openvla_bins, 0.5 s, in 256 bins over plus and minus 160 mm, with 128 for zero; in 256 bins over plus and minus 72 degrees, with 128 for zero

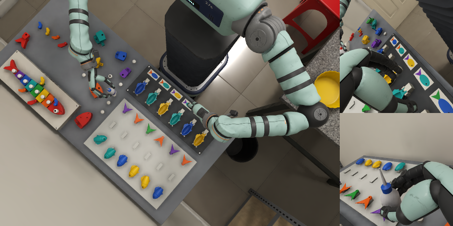R -249 -92 925, 77 41 49, -44 89 -6, 22, tips 13 21 104, 21 55 105, 6 56 105. L 117 -5 922, 0 9 100, 75 66 -6, 48, tips 13 -9 105, 20 -70 105, 6 -70 106. Base. Camera 1838, 0 -9 -100

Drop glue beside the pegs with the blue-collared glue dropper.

127 127 128 128 128 128 24 130 128 128 128 128 128 128 128 128 127 127 128 128 128 128 153 128 128 128 128 128 128 128 128 128 161 16 128
